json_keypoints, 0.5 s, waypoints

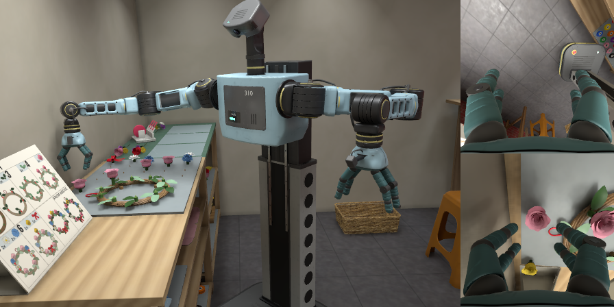R 504 -552 117, 7 8 -99, -80 60 0, 57, tips 19 -37 131, 19 36 131, -19 37 131, -19 -36 131. L 204 504 156, 0 -1 -100, 0 -100 1, 112, tips 19 66 131, 19 -66 131, -19 -66 131, -19 66 131. Base. Camera 1039 935 513, -65 -72 -25, -73 68 -5
{"right": {"points": [495.8, -561.9, 236.2, 534.4, -574.9, 116.9, 472.9, -528.6, 116.8], "thumb": [18.7, -36.7, 131.1], "index": [18.6, 36.4, 130.9], "middle": [-18.6, 36.7, 131.1], "ring": [-18.6, -36.3, 130.9]}, "left": {"points": [204.9, 504.7, 276.3, 204.5, 438.2, 156.6, 204.5, 569.9, 155.9], "thumb": [18.6, 66.1, 131.0], "index": [18.6, -66.1, 131.0], "middle": [-18.6, -66.1, 131.0], "ring": [-18.6, 66.1, 131.0]}, "base": [0.0, 0.0, 0.000]}

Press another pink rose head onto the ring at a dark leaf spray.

{"right": {"points": [493.6, -566.4, 234.3, 532.6, -578.7, 115.1, 471.4, -532.6, 115.0], "thumb": [18.2, -36.6, 130.9], "index": [18.6, 37.0, 131.2], "middle": [-18.6, 37.3, 131.4], "ring": [-18.6, -36.4, 130.8]}, "left": {"points": [203.1, 499.7, 278.9, 203.0, 434.1, 158.8, 203.0, 565.8, 159.0]}, "base": [-1.4, -1.7, -0.001]}
